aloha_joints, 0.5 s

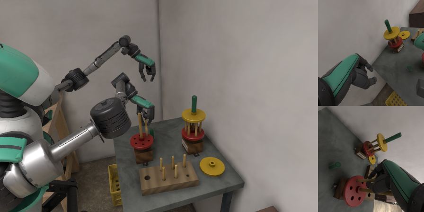R joints 116 -9 -98 70 -109 108 -91, 523 78 178, -14 -31 -94, 92 -39 -1, 1, tips 15 34 124, 16 56 125, 6 44 71, -10 41 63, -21 40 57. L joints 96 51 -49 82 80 -88 -2, 617 284 305, 0 0 -100, -89 46 0, 9, tips 15 -29 124, 16 -64 126, 7 -43 74, -10 -40 66, -21 -39 60. Torso joints 172. Base. Camera 296 -659 687, 32 81 -48, 92 -39 -4
[1.669, 0.898, -0.847, 1.428, 1.402, -1.530, -0.032, 0.10, 0.015, -0.029, 0.124, 0.016, -0.064, 0.126, 0.007, -0.043, 0.074, -0.010, -0.040, 0.066, -0.021, -0.039, 0.060, 2.023, -0.154, -1.702, 1.222, -1.897, 1.892, -1.584, 0.01, 0.015, 0.034, 0.124, 0.016, 0.056, 0.125, 0.006, 0.044, 0.071, -0.010, 0.041, 0.063, -0.021, 0.040, 0.057, 0.172, 0.000, 0.000, 0.000]

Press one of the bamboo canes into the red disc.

[1.669, 0.897, -0.847, 1.425, 1.401, -1.530, -0.033, 0.10, 0.015, -0.029, 0.125, 0.015, -0.064, 0.126, 0.007, -0.043, 0.074, -0.010, -0.040, 0.066, -0.021, -0.039, 0.060, 2.011, -0.160, -1.713, 1.211, -1.903, 1.878, -1.583, 0.00, 0.015, 0.037, 0.124, 0.016, 0.054, 0.125, 0.006, 0.044, 0.072, -0.010, 0.041, 0.063, -0.021, 0.039, 0.057, 0.172, 0.000, 0.000, 0.000]
